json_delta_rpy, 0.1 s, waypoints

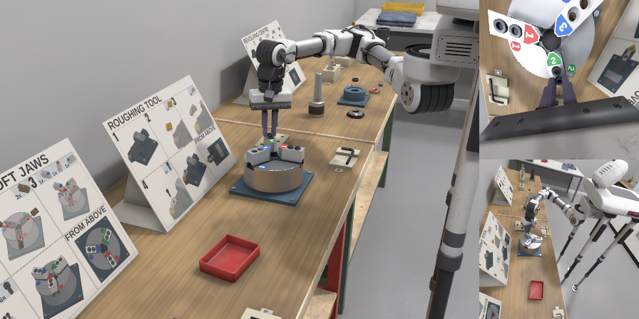R 638 56 136, 0 1 -100, 85 52 1, 13. Base. Camera 165 1300 688, 37 -82 -43, -91 -41 -1

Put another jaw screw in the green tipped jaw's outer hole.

{"arm": {"position": {"x": 0.0, "y": 0.0, "z": -1.0}, "rotation": {"roll": -0.2, "pitch": -0.2, "yaw": 0.6}, "grip": 0.22}, "base": {"forward": -0.5, "left": 0.4, "turn_left": 0.0}}
